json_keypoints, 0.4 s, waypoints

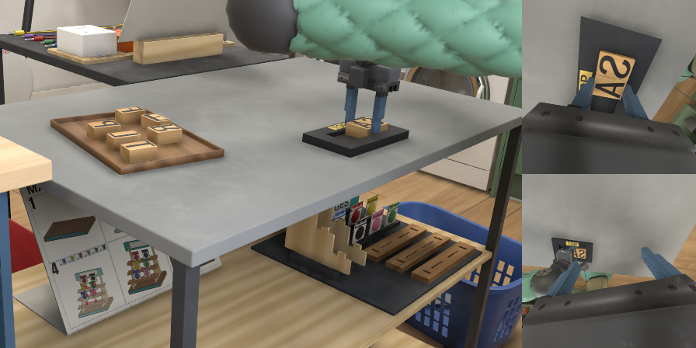R 656 -353 314, 0 0 -100, 0 -100 0, 110. L 585 -156 32, 0 0 -100, -93 36 0, 50. Base. Camera 331 1151 404, 31 -88 -35, -93 -35 8
{"right": {"points": [656.7, -353.0, 434.1, 656.5, -287.9, 314.2, 656.5, -417.9, 314.1]}, "left": {"points": [585.6, -155.9, 152.3, 553.0, -143.5, 32.3, 618.0, -168.9, 32.3]}, "base": [0.0, 0.0, 0.000]}

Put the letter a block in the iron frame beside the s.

{"right": {"points": [656.5, -352.7, 434.2, 656.4, -287.8, 314.2, 656.4, -417.8, 314.3]}, "left": {"points": [585.9, -156.2, 152.0, 546.7, -141.1, 32.0, 624.7, -171.6, 31.9]}}
